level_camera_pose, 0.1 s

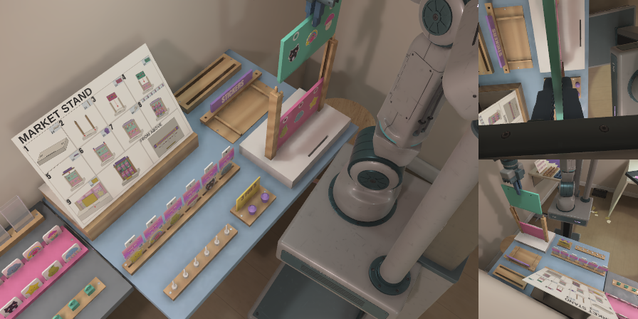R 177 757 917, 0 100 0, 76 0 -65, 9. Base. Camera 1218, 0 83 57, 100 -1 0
R544689479500600500576500435009 B500500500

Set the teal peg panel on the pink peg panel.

R544692479500600500576500435000
